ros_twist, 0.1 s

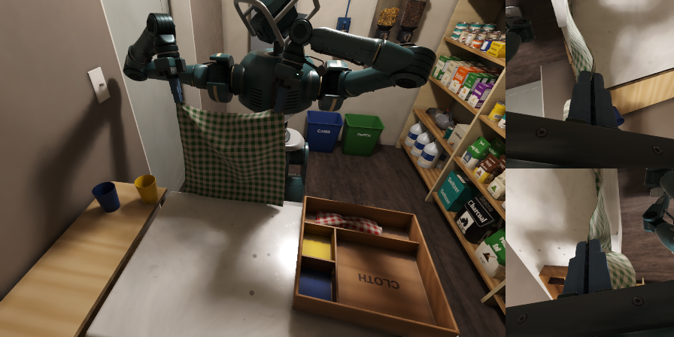R 280 -298 1213, 23 19 -96, -97 -1 -24, 2. L 297 27 1215, 25 -20 -95, 88 -35 31, 2. Base. Camera 1021 48 1535, -79 -10 -61, -15 99 2

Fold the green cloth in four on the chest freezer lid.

right_twist: {linear: {x: -0.009, y: -0.008, z: 0.011}, angular: {x: 0.00, y: 0.00, z: 0.00}}
right_gripper: {position: 0.000}
left_twist: {linear: {x: -0.031, y: -0.004, z: 0.014}, angular: {x: -0.05, y: 0.06, z: 0.05}}
left_gripper: {position: 0.000}
cmd_vel: {linear: {x: 0.000, y: 0.000}, angular: {z: 0.00}}
